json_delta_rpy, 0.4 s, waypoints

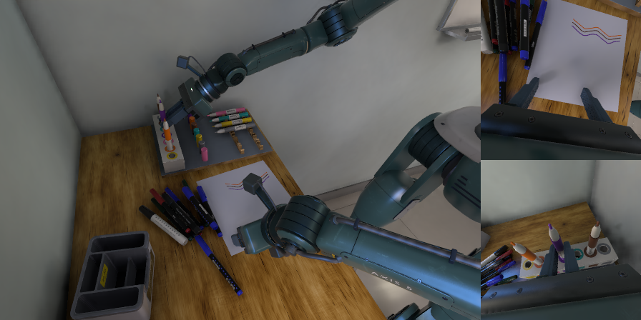R 511 -488 88, 82 -10 -56, -13 -99 0, 13. L 429 -151 16, -1 -51 -86, -100 2 0, 80. Base. Camera 603 86 501, -34 -63 -70, -89 45 4

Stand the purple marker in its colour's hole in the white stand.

{"right": {"position": {"x": 0.1, "y": 0.1, "z": -11.5}, "rotation": {"roll": 0.1, "pitch": 0.2, "yaw": 0.0}, "grip": 0.00}, "left": {"position": {"x": -0.8, "y": 0.9, "z": -7.0}, "rotation": {"roll": 0.5, "pitch": -0.2, "yaw": 0.0}}, "base": {"forward": -0.2, "left": -0.1, "turn_left": 0.0}}
